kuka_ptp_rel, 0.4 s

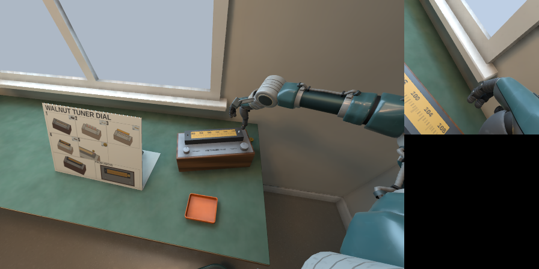R joints 105 68 -115 102 72 -46 36, 580 -300 979, 0 0 -100, 99 12 0, 66, tips 15 6 124, 24 87 125, 6 87 125, -10 40 66, -21 39 60. Torso joints 710. Base. Camera 130 -26 1432, 66 -17 -73, -26 -97 0

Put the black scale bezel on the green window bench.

PTP_REL {A1 -1.27, A2 -10.18, A3 1.01, A4 7.56, A5 -13.06, A6 -13.29, A7 32.58}
GRIP(65.8)
SET_torso({t1 1.4})
